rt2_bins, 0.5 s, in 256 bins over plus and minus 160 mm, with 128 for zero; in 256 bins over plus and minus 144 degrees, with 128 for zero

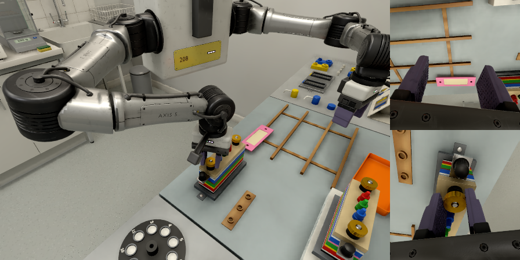R 407 -190 979, 0 0 -100, -78 -62 0, 29. L 569 153 1079, 0 0 -100, 0 -100 0, 68. Base. Camera 733 -476 1418, -64 46 -62, 58 81 0

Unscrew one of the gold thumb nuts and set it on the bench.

0 128 128 128 128 128 184 255 128 128 128 128 128 128 72 128 128 128
